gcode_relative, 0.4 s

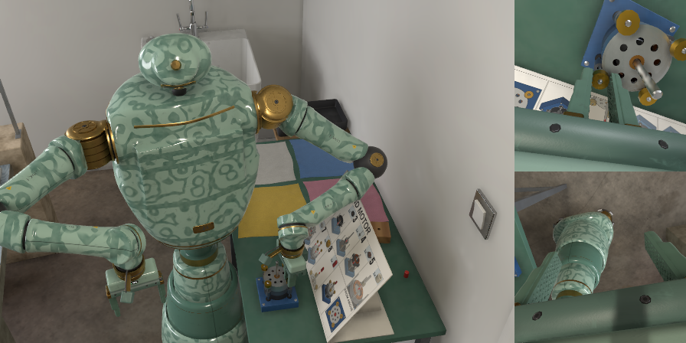R 354 -208 275, 0 1 -100, 1 -100 -1, 98. L 276 206 106, -1 -2 -100, -100 1 1, 19. Base. Camera 1215 -180 1335, -74 23 -63, 32 95 -2

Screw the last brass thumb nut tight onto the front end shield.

T2 G91 G1 X0.2 Y-0.1 Z0.0 A0.0 B-0.5 C-20.7 S12.1
